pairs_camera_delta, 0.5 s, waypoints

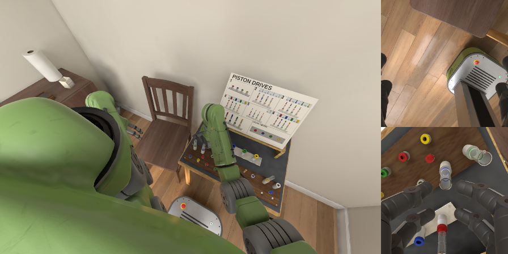R 92 84 777, 0 55 83, -48 -73 49, 24, tips 18 -20 146, 18 20 147, -18 19 147, -18 -20 147. L -338 45 733, 0 55 84, 100 -4 2, 126, tips 18 74 147, 18 -74 147, -18 -74 147, -18 74 147. Base. Camera 822, 0 -55 -84

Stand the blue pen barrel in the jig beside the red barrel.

R: position x=+2 y=+3 z=+10 rotation rx=+0.0 ry=-0.1 rz=+0.0 grip=-1 thumb thumb_x=+0 thumb_y=+0 thumb_z=+0 index index_x=+0 index_y=+0 index_z=-1 middle middle_x=+0 middle_y=+0 middle_z=+0 ring ring_x=+0 ring_y=+0 ring_z=+0 | L: position x=+0 y=+0 z=+0 | base forward=+0 left=+0 turn_left=+0.0
